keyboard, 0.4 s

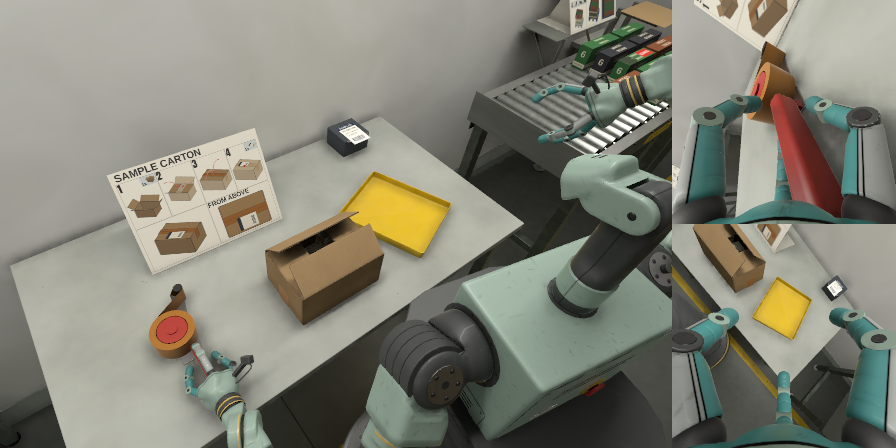R 511 525 801, -66 70 27, 43 6 90, 111, tips 0 -63 146, 55 32 147, -55 32 147. L -265 979 434, -59 26 77, 77 49 42, 57, tips 0 36 146, 32 -18 146, -32 -18 146. Base. Camera 1015, 4 74 67, 100 -6 0

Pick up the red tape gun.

R> x1 L> x13 thumb 0 -4 0 index -4 2 0 middle 3 1 0
